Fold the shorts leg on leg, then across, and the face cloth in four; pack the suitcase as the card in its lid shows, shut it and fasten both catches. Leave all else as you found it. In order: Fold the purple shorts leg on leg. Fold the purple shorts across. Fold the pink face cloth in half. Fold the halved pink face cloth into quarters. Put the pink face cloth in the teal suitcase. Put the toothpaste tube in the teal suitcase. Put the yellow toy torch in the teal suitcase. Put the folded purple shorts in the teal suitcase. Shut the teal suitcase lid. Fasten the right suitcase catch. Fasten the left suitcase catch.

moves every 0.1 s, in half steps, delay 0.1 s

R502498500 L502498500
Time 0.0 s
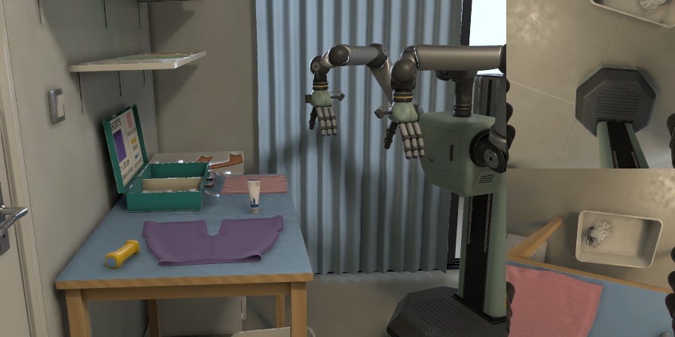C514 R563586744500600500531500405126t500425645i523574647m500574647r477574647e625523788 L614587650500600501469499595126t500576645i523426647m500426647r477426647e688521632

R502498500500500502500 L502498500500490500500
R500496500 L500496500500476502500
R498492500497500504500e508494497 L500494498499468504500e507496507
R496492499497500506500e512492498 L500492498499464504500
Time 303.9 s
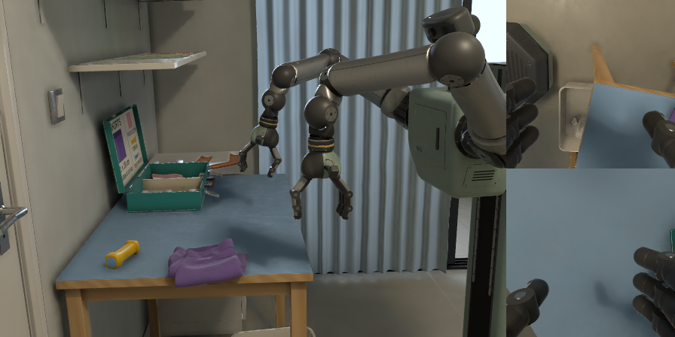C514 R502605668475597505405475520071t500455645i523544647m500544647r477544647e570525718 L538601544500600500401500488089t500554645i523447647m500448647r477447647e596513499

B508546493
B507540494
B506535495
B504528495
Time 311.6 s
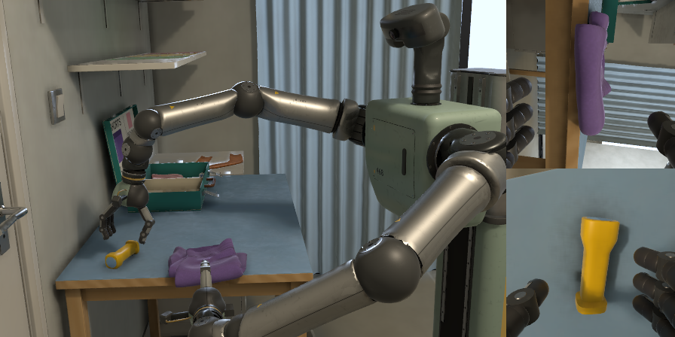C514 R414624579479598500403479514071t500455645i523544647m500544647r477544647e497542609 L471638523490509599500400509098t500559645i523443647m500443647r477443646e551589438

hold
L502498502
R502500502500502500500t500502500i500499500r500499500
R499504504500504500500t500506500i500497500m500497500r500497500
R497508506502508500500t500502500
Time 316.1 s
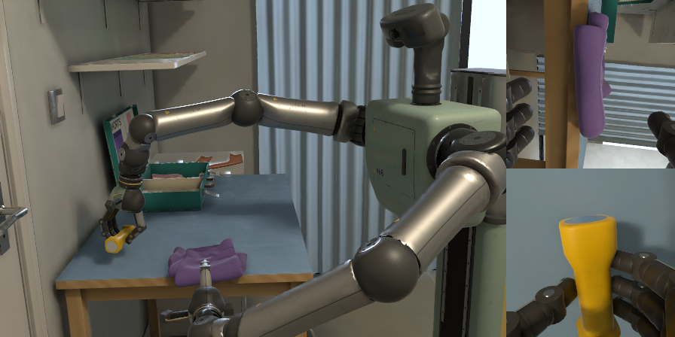C514 R411626582477597505406476523023t500481643i523523646m500522646r477523646e496546606 L470638524490509599500400509098t500559645i523443647m500443647r477443646e550589438

R511486510500488498500 L501498506
R513486512502486498500 L501500504
R514484514502482498500 L501500506
R518484517502478498500 L501498506
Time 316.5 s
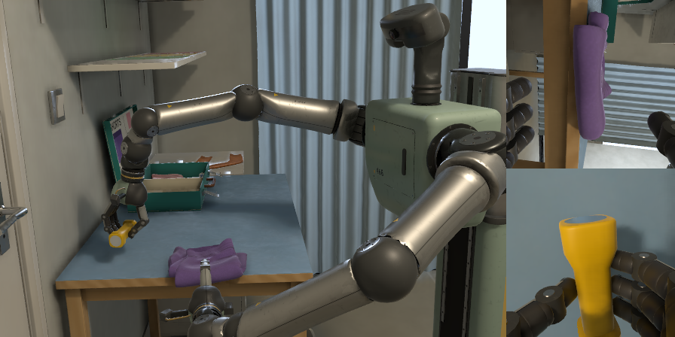C514 R412623584478597504404477515023t500481643i523523646m500522646r477523646e497543610 L470639525490509599500400509098t500559645i523443647m500443647r477443646e550589439

R518486519504478499500 L501498506
R520486519504476499500 L501498506
R522486519504472497500 L501498506
R521488521504470497500 L501498504
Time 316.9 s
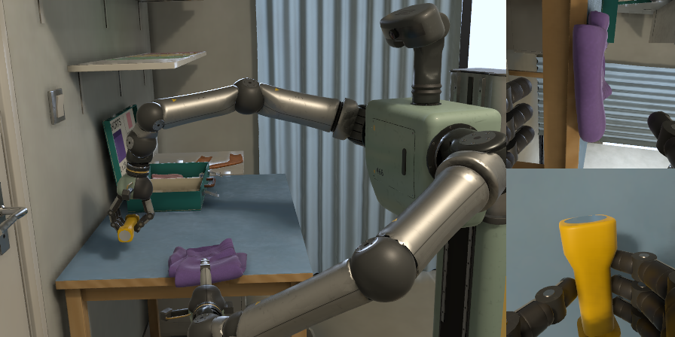C514 R416620588478598503402478497023t500481643i523523646m500522646r477523646e498539617 L470639527490509599500400509098t500559645i523443647m500443647r477443646e549589439

R523490521504468499500 L501498506
R525488524504466499500 L501500506
R525488526504464497500t500515494i500492498m500492498r500491498 L501500506
R525490524506464497500 L501498506
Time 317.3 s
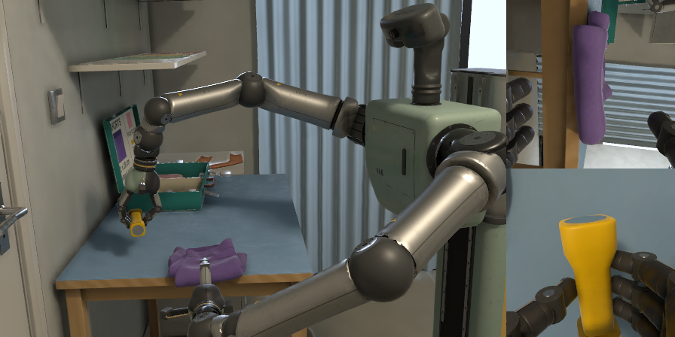C514 R420618592480598501406481473023t500481643i523523646m500522646r477523646e500536626 L470639528490509599500400509098t500559645i523443647m500443647r477443646e549590440

R525492522506464497500 L501498506
R527492524506462497500 L501498506
R527492522506464499500 L501498506
R525492522506464499500e513484522 L501498506
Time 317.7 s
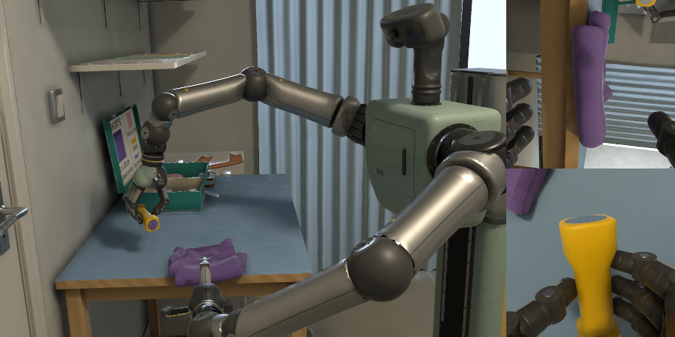C514 R426617598482598500418485444023t500481643i523522646m500522646r477523646e504532635 L470639529490509599500400509098t500559645i523443647m500443647r477443646e548590441

R524494519504464497500e512484516 L503498506
R524494517504466497500e510490515 L503500506
R522496515506470499500e508500517 L501500506
R515496510504482501500
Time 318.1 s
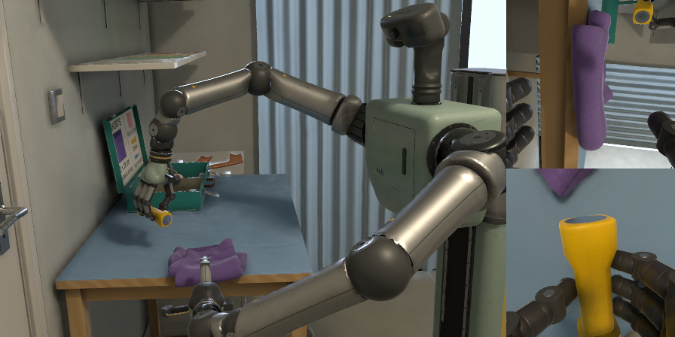C514 R430616601483599499434488426023t500481643i523523646m500522646r477523646e506529638 L470639531490509599500400509098t500559645i523443647m500443647r477443646e548590441

hold
hold
hold
hold
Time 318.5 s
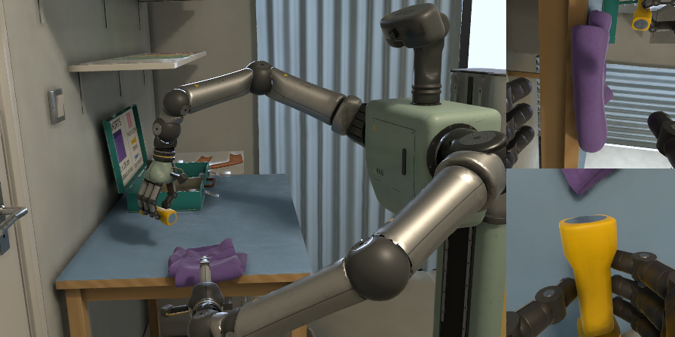C514 R432616603483599500440489421023t500481643i523522646m500522646r477523646e507530640 L469639531490509599500400509098t500559645i523443647m500443647r477443646e548590441

hold
R502496498
hold
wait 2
R511496506502486500500 L502498502
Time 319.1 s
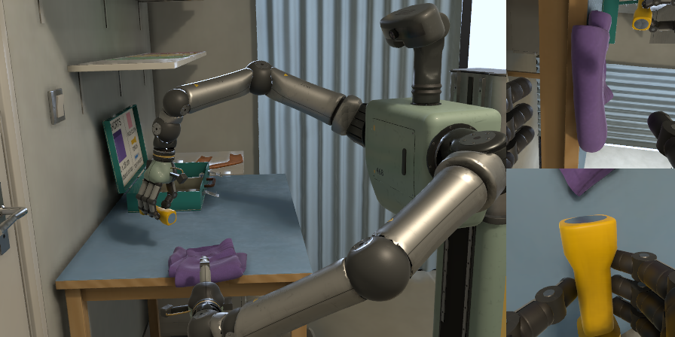C514 R432616602483599500440489421023t500481643i523522646m500522646r477523646e507529640 L469639531490509599500400509098t500559645i523443647m500443647r477443646e548590441

R520496513504472499500 L501498504
R522494517506468499500 L503498506
R522496515506468499500 L503500506
R522496513506468499500 L501500506
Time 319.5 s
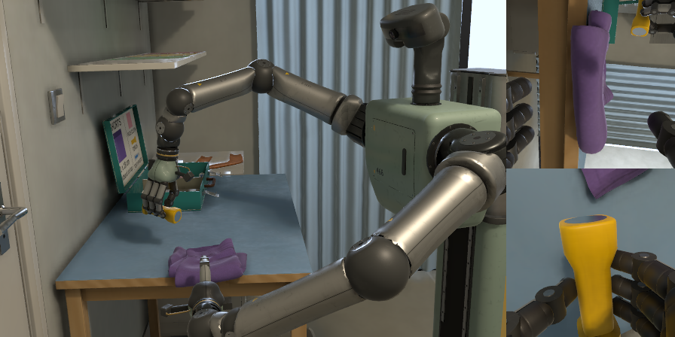C514 R435615605484599500456493411023t500481643i523523646m500522646r477523646e510528644 L470639532490509599500400509098t500559645i523443647m500443647r477443646e547590442

R522496513504468499500e505508521 L499498506
R522496513504468499500 L501498506
R522498515506468499500 L501500506
R522496513506468501500 L501500506
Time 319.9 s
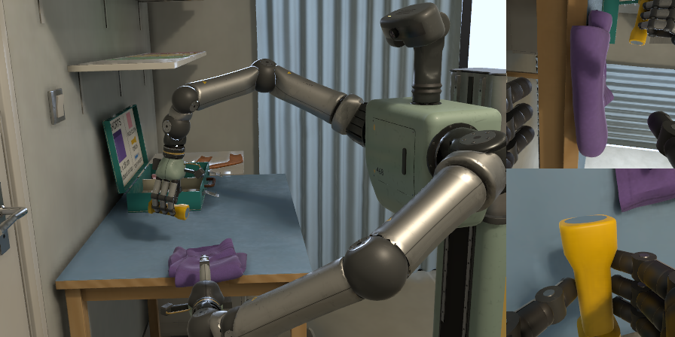C514 R439615608485599500476496403023t500481643i523523646m500522646r477523646e511529648 L469639533490509599500400509098t500559645i523443647m500443647r477443646e547590443

R523494511504470501500 L501498504
R521496511504470499500 L501498504
R521498511504470499500 L501498506
R521496511504472499500 L501498506
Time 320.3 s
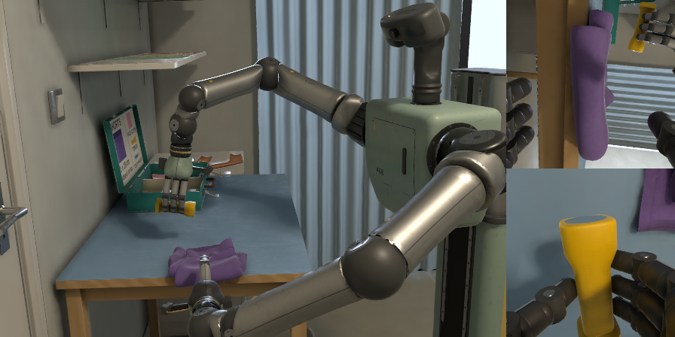C514 R444615611485599500502500400023t500481643i523523646m500522646r477523646e515528653 L469640535490509599500400509098t500559645i523443647m500443647r477443646e546591444

R521496511504472499500 L501498504
R519496509504472499500 L501498504
R519496509504472501500 L501498504
R519496509504474501500
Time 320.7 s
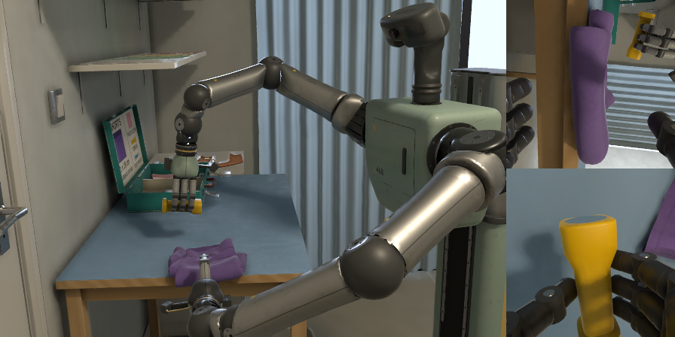C514 R447615613486599500521503402023t500481643i523523646m500522646r477523646e516527655 L469640536490509599500400509098t500559645i523443647m500443647r477443646e546591444

R519498509504474499500 L504498503
R519496507504476499500 L501498504
R517496506504478501500 L501498504
R517496506504478501500e505508511 L501498504
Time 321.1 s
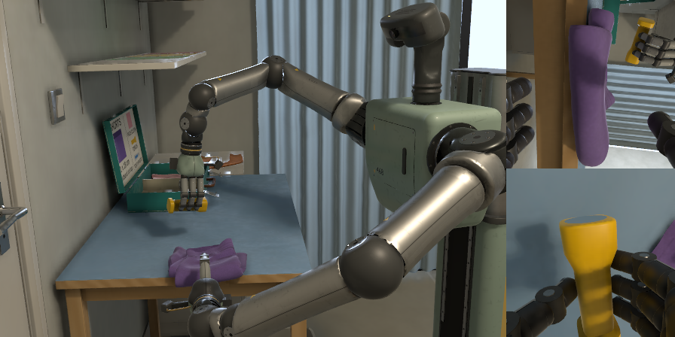C514 R451615614486599500539505408023t500481643i523523646m500522646r477523646e519527658 L469640537490509599500400509098t500559645i523443647m500443647r477443646e546591444

R515498506504478499500
R513498506502478498500 L502500502
R515498506502480500500 L502500502
R516496504502482500500 L501498504
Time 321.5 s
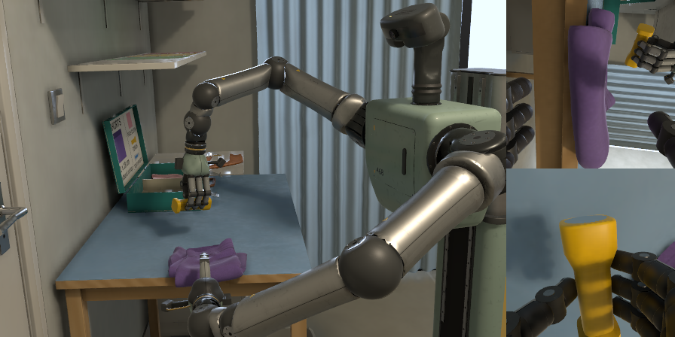C514 R454615616487599500555507416023t500481643i523523646m500522646r477523646e520528661 L469640538490509599500400509098t500559645i523443647m500443647r477443646e546591445

R512496504502484500500
R508498501
R504498499502498500500t500516494i500492499
hold
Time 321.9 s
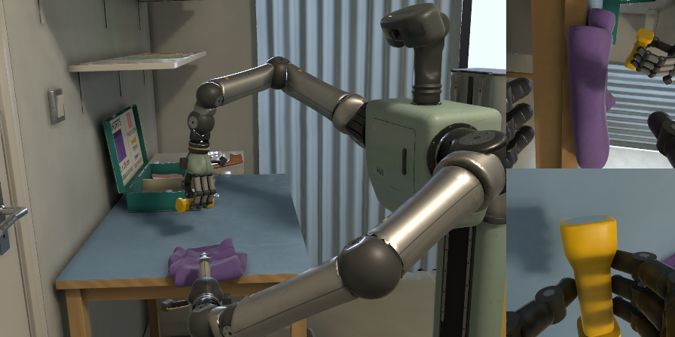C514 R456615617486599499563508423023t500481643i523523646m500522646r477523646e522528663 L469640538490509599500400509098t500559645i523443647m500443647r477443646e545591445

hold
hold
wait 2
L504498499
hold
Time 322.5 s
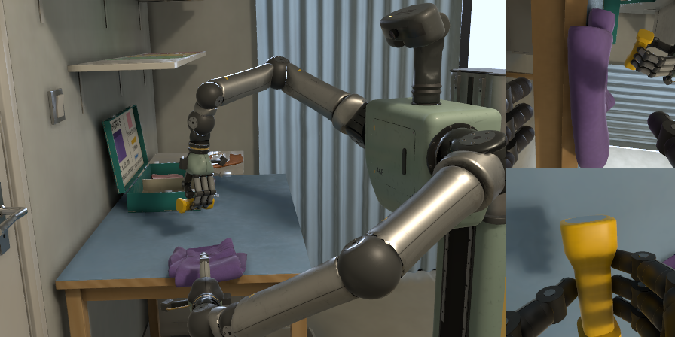C514 R456615617486599500563509423023t500482643i523523647m500522646r477523646e522528662 L469640538490509599500400509098t500559645i523443647m500443647r477443646e545591445

hold
hold
L500502512
L499506524498500500500
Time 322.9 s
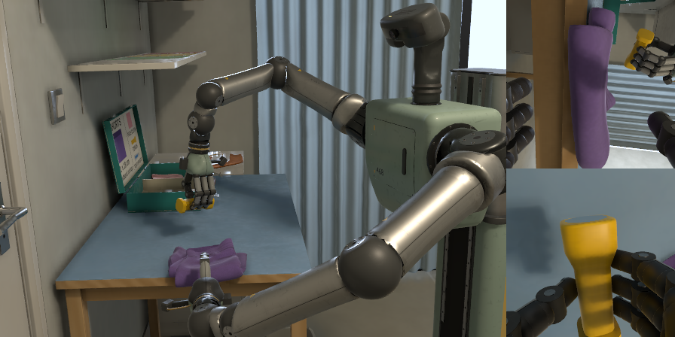C514 R456615617486599500563509423023t500482643i523523647m500522646r477523646e522528662 L469640538490509599500400509098t500559645i523443647m500443647r477443646e546591445

L500508528
L501508526498500500500
L501508526498500500500
L500508528498500500500
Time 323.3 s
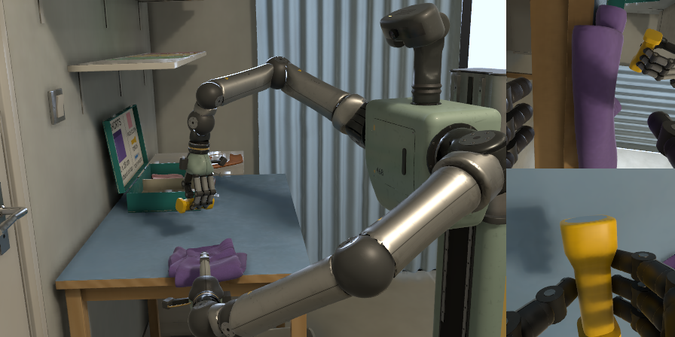C514 R456615617486599500563509423023t500482643i523523647m500522646r477523646e522528662 L468642545490510599500401510098t500559645i523443647m500443647r477443646e544592448

L500508528496500499500
L500508528
L499506522498500502500
L500508516498500502500
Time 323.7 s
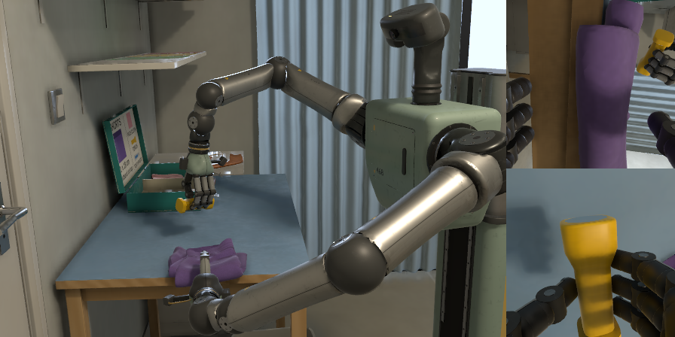C514 R456615617486599500563509423023t500482643i523523647m500522646r477523646e522528662 L468644551490512599500401512098t500559645i523443647m500443647r477443646e541593452

L500506514496498501500
L500506514496498499500
L500506514498500500500
L500506512498500500500
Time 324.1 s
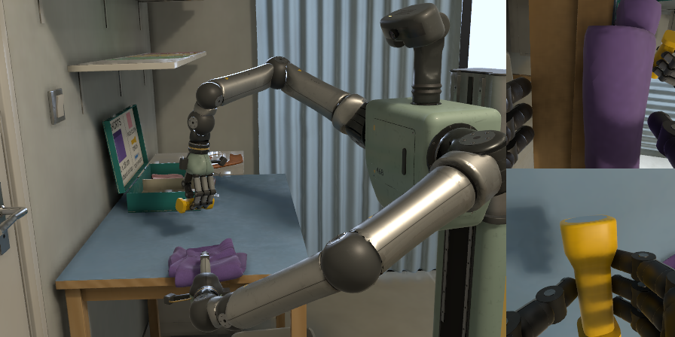C514 R456615617486599500563509423023t500482643i523523647m500522646r477523646e522528662 L467646554490514598500401515098t500559645i523443647m500443647r477443646e540593454

L503502508
hold
hold
hold
hold
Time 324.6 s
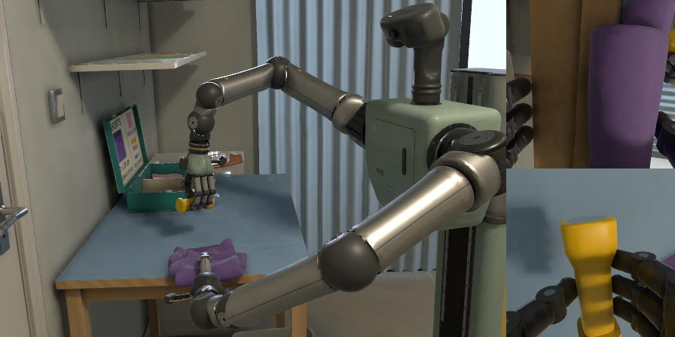C514 R456615617486599500563509423023t500482643i523523647m500522646r477523646e522528662 L467647556490515598500401515098t500559645i523443647m500443647r477443646e539593456

L502502498
L502504498
L502504498
hold
hold
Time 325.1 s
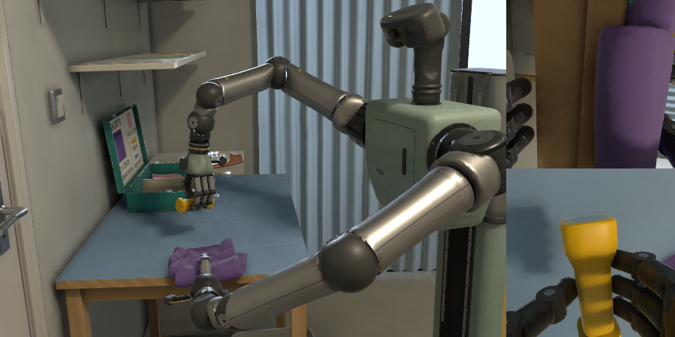C514 R456615617486599500563509423023t500482643i523523647m500522646r477523646e522528662 L467648556490515598500401515098t500559645i523443647m500443647r477443646e539594456

hold
L502500500
Rt500516493i500491497m500492499r500492498 L502504500
hold
hold
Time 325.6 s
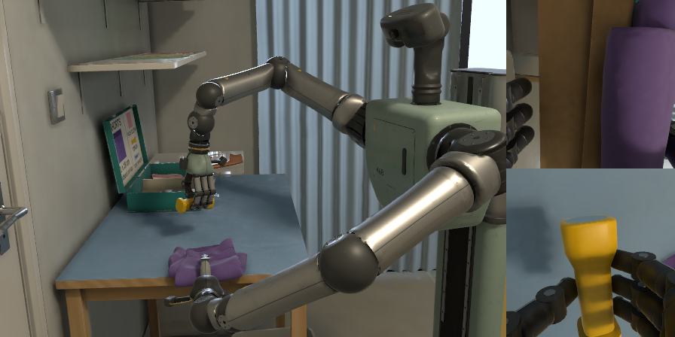C514 R456615617486599500563509423023t500482643i523523646m500522646r477523646e522528662 L467649556490515598500401515098t500559645i523443647m500443647r477443646e539594456

hold
L502500498
L502504498
hold
hold
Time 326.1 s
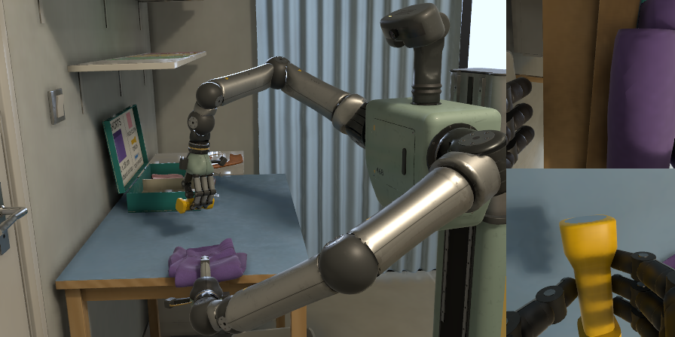C514 R456615617486599500563509423023t500482643i523522646m500522647r477523646e522528662 L467650556490515598500401515098t500559645i523443647m500443647r477443646e539595457

hold
L504500499
L502504498
L502504498
hold
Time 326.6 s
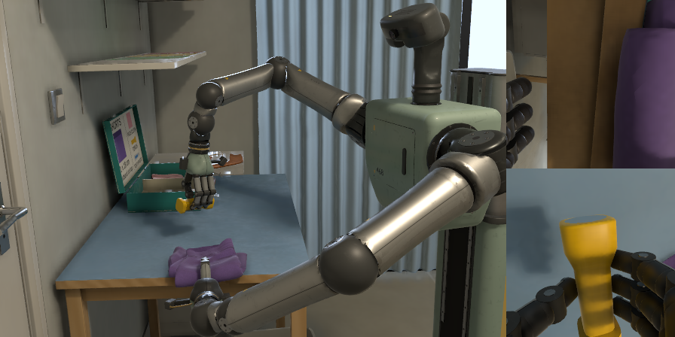C514 R456615617486599500563509423023t500482643i523522646m500522647r477523646e522528662 L467651555490515598500401515098t500559645i523443647m500443647r477443646e539595457

hold
L502502500
L502504500
hold
hold
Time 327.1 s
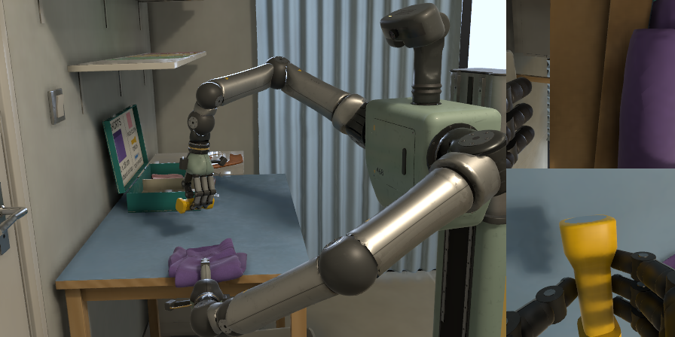C514 R456615617486599500563509423023t500482643i523522646m500522647r477523646e522528662 L467651556490515598500401515098t500559645i523443647m500443647r477443646e539596458

hold
L502502498
L502504498
L504504499
hold
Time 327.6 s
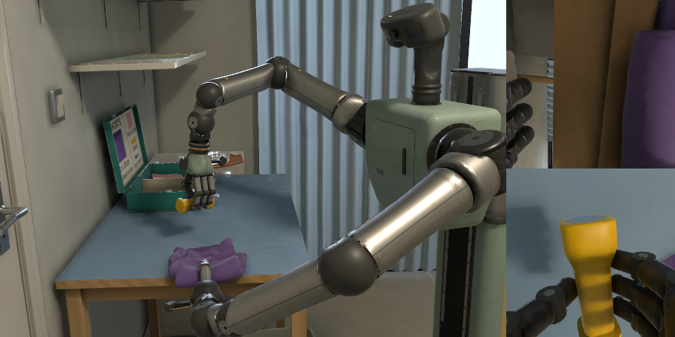C514 R456615617486599500563509423023t500482643i523522646m500522647r477523646e522528662 L467652556490515598500401515098t500559645i523443647m500443647r477443646e539597458

L502498498
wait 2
L502500500
L502502498
L502502498
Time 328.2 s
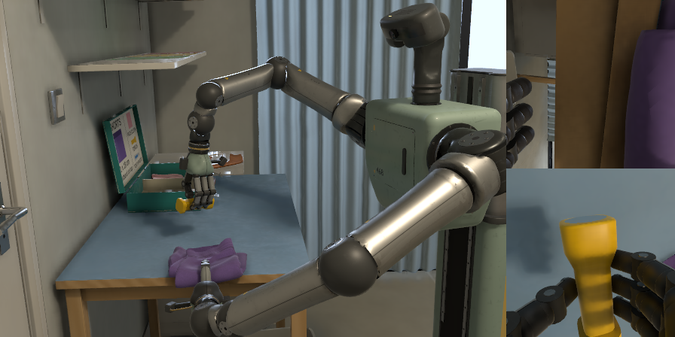C514 R456615617486599500563509423023t500482643i523522646m500522647r477523646e522528662 L467652556490515598500401515098t500559645i523443647m500443647r477443646e539597458

hold
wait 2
L502500498
L502502498
hold
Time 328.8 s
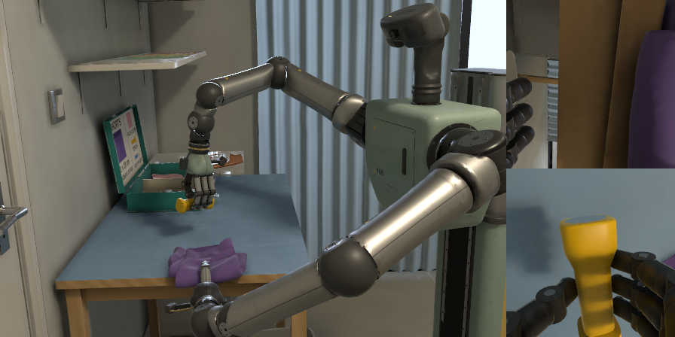C514 R456615617486599500563509423023t500482643i523522646m500522647r477523646e522528662 L467653556490515598500401515098t500559645i523443647m500443647r477443646e539597458

L502500500
Lt500499501
hold
Lt500498501
L502500498
L502502498t500497500
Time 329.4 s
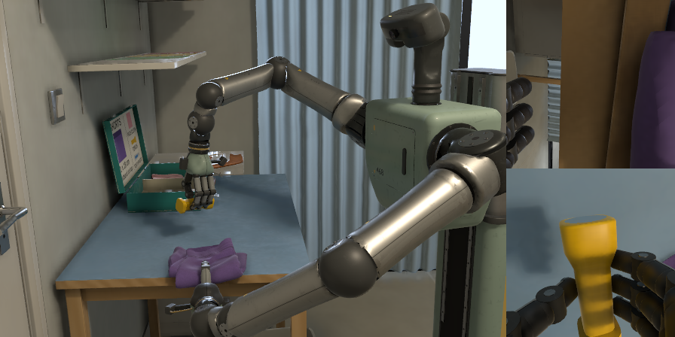C514 R456615617486599500563509423023t500482643i523522646m500522647r477523646e522528662 L467654556490515598500401515099t500560645i523443647m500443647r477443646e540598459

hold
hold
hold
L503500494t500496501
L503500490
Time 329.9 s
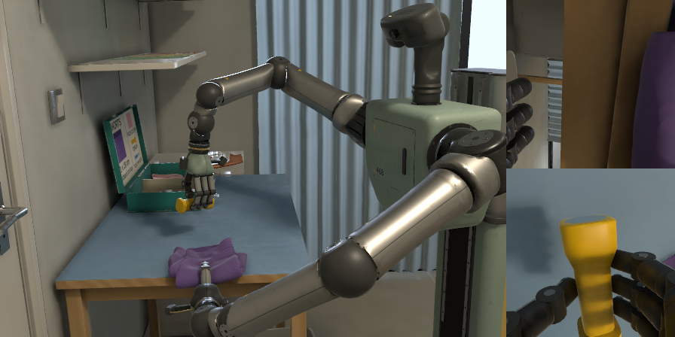C514 R456615617486599500563509423023t500482643i523522646m500522647r477523646e522528662 L467654555490515598500401515100t500560645i523443647m500443647r477443646e539598459

L504500486
L504500484t500495500
L504500482
L504500482
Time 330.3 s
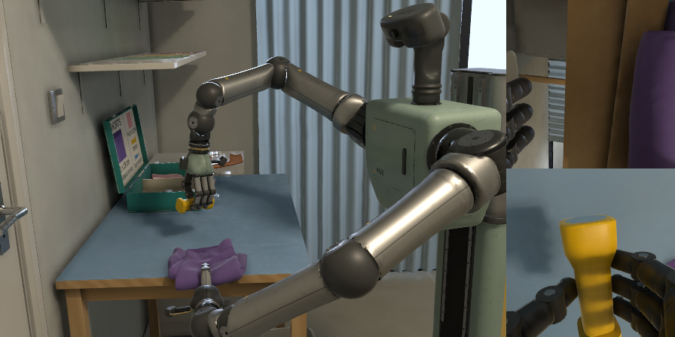C514 R456615617486599500563509423023t500482643i523522646m500522647r477523646e522528662 L467654553489515598500401515099t500560645i523443647m500443647r477443646e540598457

L504500484t500494501
L504500486
hold
hold
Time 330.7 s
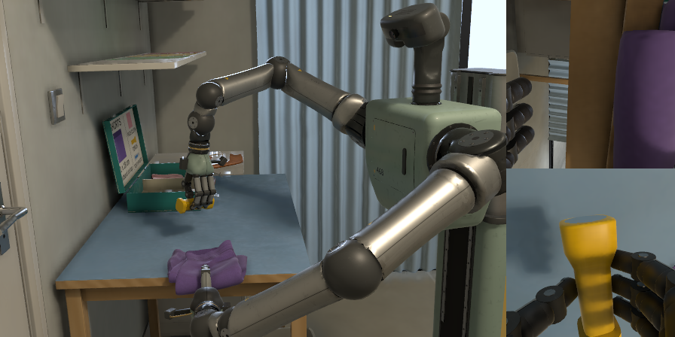C514 R456615617486599500563509423023t500482643i523522646m500522647r477523646e522528662 L468654551490515598500401515099t500560645i523443647m500443647r477443646e541597456

hold
L503494496t500494501
Rm500491497r500492499 L503486496502500500500t500496500i500500499m500501500r500501500
L502482498
L504480501504500501500i500501500
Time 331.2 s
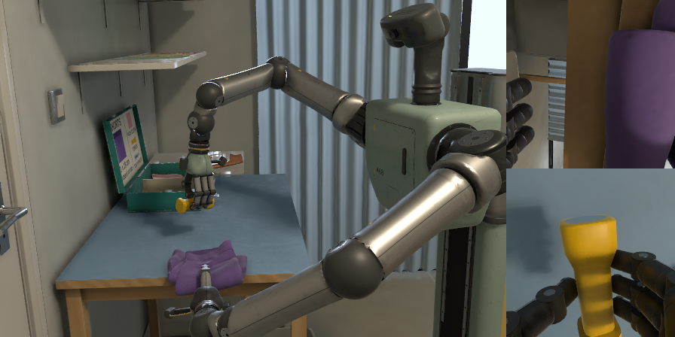C514 R456615617486599500563509423023t500482643i523522646m500522647r477523646e522528662 L467653550490515598500401515096t500557645i523443647m500443647r477443646e541597455

L502478500t500501500m500501500r500501500
L502480498504500501500t500501500i500503500m500502500r500502500
L503484494t500500501i500502500
L505492491504500501500t500494501i500504501m500504501r500504501
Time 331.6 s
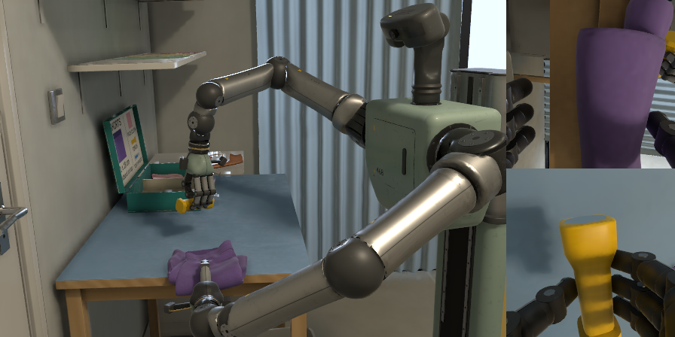C514 R456615617486599500563509423023t500481643i523522646m500522646r477523647e522528662 L468648550489512599500401512094t500556645i523445646m500445646r477445646e541596453

L504496488504500501500t500498500i500503500m500503500r500503500
L504498486t500497499i500504500m500505500r500505500
L504496488504500501500t500498499i500504500
L504494488m500503500
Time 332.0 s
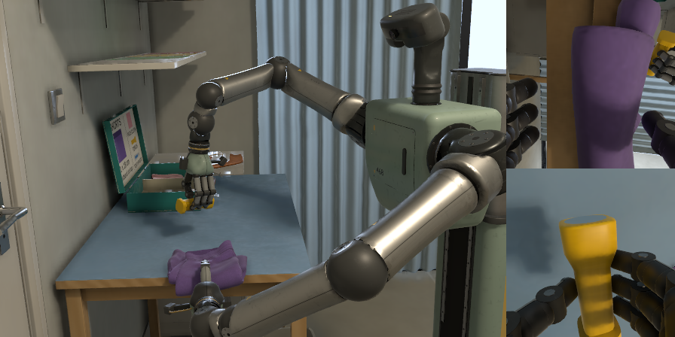C514 R456615617486599500563509423023t500481643i523522646m500522646r477523647e522528662 L468648548489510599500401510086t500553645i523449647m500449647r477449647e543597452

Lt500501500i500501500m500501500
Lt500496500i500503500m500504500r500504500
Lt500499500i500501500m500501500r500501500
Lt500497500i500501500m500501500r500501500
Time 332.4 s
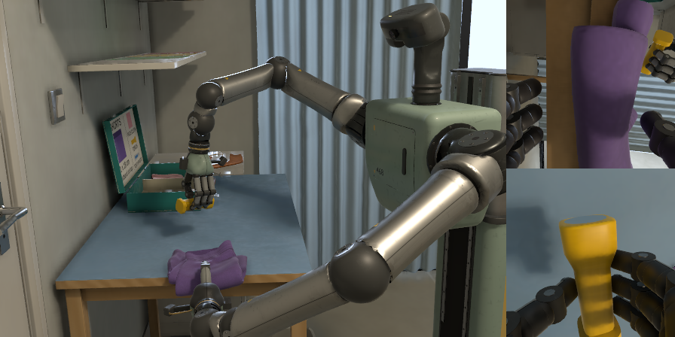C514 R456615617486599500563509423023t500481643i523522646m500522646r477523647e522528662 L468647547489509599500400509081t500551645i523452647m500452647r477452647e543597452

Lt500499500i500501500m500501500r500501500
L504496501502502500500i500501500
L503496504504502499500t500496500i500502500m500503500r500503500
L501496504506502499500t500499500i500501500m500501500r500501500
L501494504506502501500t500496500i500504500m500504500r500504500
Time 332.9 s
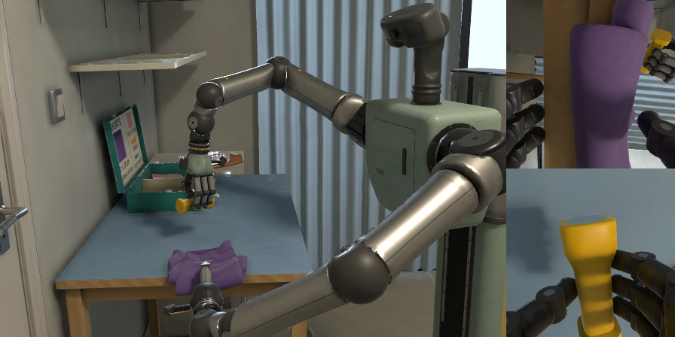C514 R456615617486599500563509423023t500481643i523522646m500522646r477523647e522528662 L468647548490507599500400507077t500549645i523453647m500454647r477454647e543597453

L503496504t500496500i500505500m500505500r500505500
L503496504504502501500m500505500r500505500
L502494500t500497500i500505500m500505500r500505500
Lt500496500i500505500m500505500r500505500
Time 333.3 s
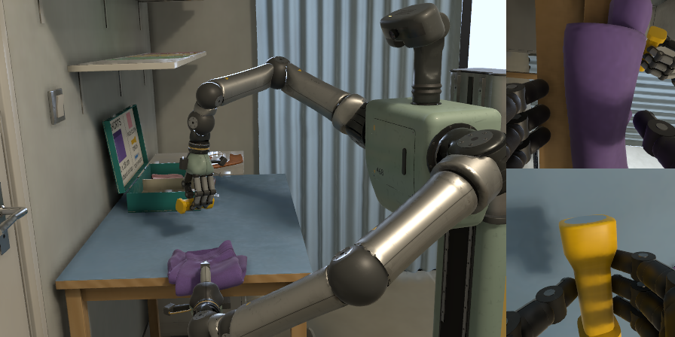C514 R456615617486599500563509423023t500481643i523522646m500522646r477523647e522528662 L468647549492504600500400504069t500546645i523458647m500458647r477458647e543599454

L502494498t500496500i500505500m500505500r500505500
L502494498t500495500i500505500m500505500r500505500
L502494498t500495500i500505500m500504500r500504500
L502494498t500495500i500505500m500505500r500505500
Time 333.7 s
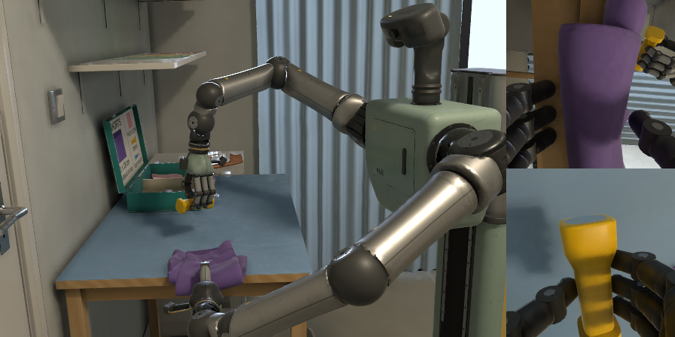C514 R456615617486599500563509423023t500481643i523522646m500522646r477523647e522528662 L468646548492504600500400504059t500541645i523463647m500464647r477464647e543599454

L502494498t500495500i500505500m500504500r500504500
L502494498t500495500i500505500m500505500r500505500
L502494498t500495500i500504500m500504500r500504500
L502494498t500495500i500505500m500505500r500505500
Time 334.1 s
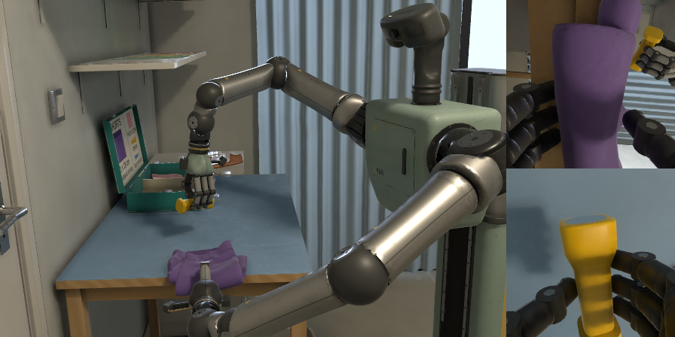C514 R456615617486599500563509423023t500481643i523522646m500522646r477523647e522528662 L468645548492504600500400504049t500536645i523469647m500469647r477469647e543599454

L502494498t500495500i500504500m500504500r500504500
L502494498t500495500i500505500m500505500r500505500
Lt500495500i500504500m500504500r500504500
L502494498t500495500i500505500m500505500r500505500
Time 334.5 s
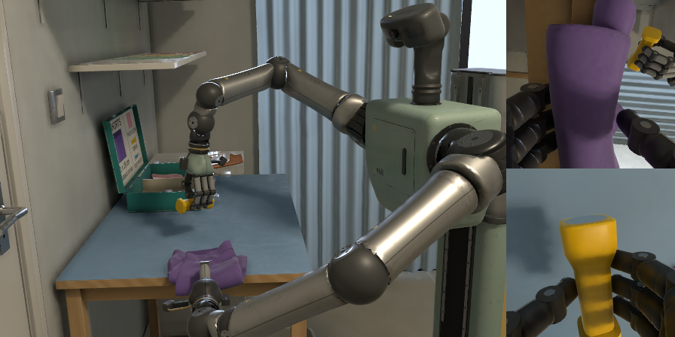C514 R456615617486599500563509423023t500481643i523522646m500522646r477523647e522528662 L468644548492504600500400504039t500531645i523474647m500474647r477474647e543598453

Lt500495500
L502494498t500495500i500504500m500504500r500504500
Ri500492498r500491497 L502494498t500495500i500504500m500504500r500501500
L502492500t500495500i500505500m500505500
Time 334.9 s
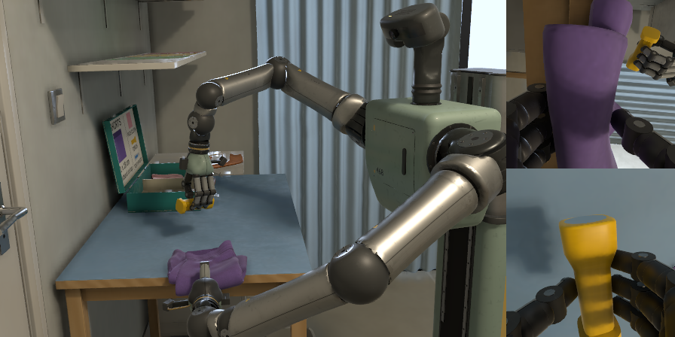C514 R456615617486599500563509423023t500481643i523522646m500522646r477523647e522528662 L468643548492504600500400504028t500525645i523479647m500479647r477476647e543598453

L502492500t500495500i500504500m500504500r500501499
L502492498t500495500i500505500m500505500
L502492498t500495500i500504500m500504500
L502492498498500500500t500495500i500505500m500505500r500502499
